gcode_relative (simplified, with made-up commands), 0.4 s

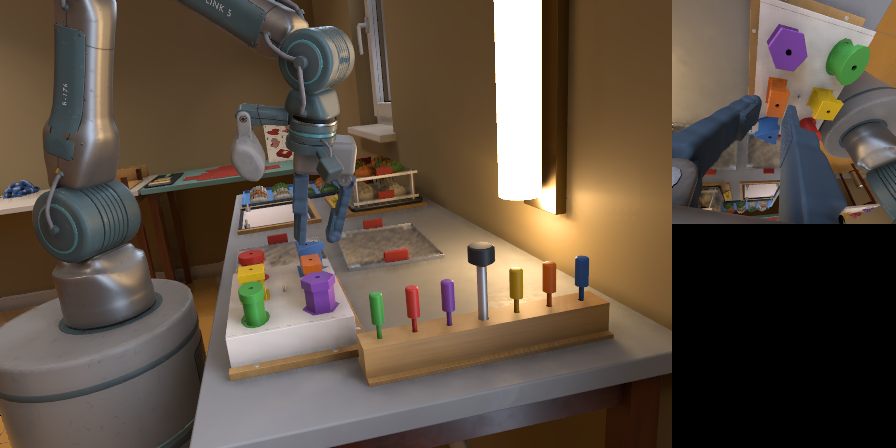R 352 -227 144, -12 27 -96, -96 22 18, 29. Base. Camera 197 -886 336, 28 92 -26, 94 -32 -11

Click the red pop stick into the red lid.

G91 G1 X17.7 Y-41.9 Z6.5 A-4.9 B0.5 C-13.8 S29.5
